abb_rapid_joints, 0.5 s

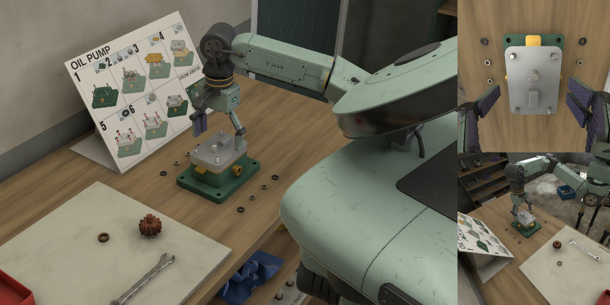R joints 70 115 -76 96 -63 100 -70, 685 -129 113, 0 0 -100, 98 22 0, 102. Torso joints 582. Base. Camera -154 598 848, 61 -55 -57, -67 -75 1
MoveAbsJ [69.6,115.0,-75.7,96.5,-63.3,100.0,-70.1], vmax, fine, tool0;
g_MoveTo 101.8;
Set_torso [582.2];
Set_base [0.0,0.0,0.0];

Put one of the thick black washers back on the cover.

MoveAbsJ [58.1,115.1,-80.8,75.5,-67.2,104.2,-80.2], vmax, fine, tool0;
g_MoveTo 48.8;
Set_base [-0.1,0.0,0.0];
